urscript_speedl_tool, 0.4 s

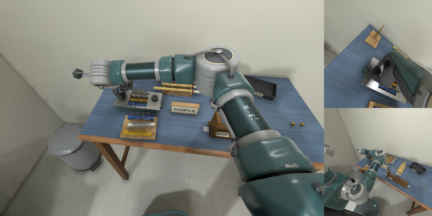R -179 458 457, 0 100 0, 15 0 99, 12, tips 16 28 124, 15 66 125, 6 44 64, -10 41 57, -22 41 52. Base. Head -8 50. Camera 512, 0 77 64, 100 0 0

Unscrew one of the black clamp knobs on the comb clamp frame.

speedl(in_tool([0.000, -0.001, 0.000, -0.02, 0.01, -0.25]), a=5)
rq_move(255)
set_thumb([-0.004, -0.001, 0.002])
set_index([0.000, 0.000, 0.000])
set_middle([0.000, 0.003, -0.001])
set_ring([-0.002, 0.004, -0.005])
set_little([0.000, 0.000, 0.000])
set_base([0.000, 0.000, 0.000])
set_head([0.00, 0.00])
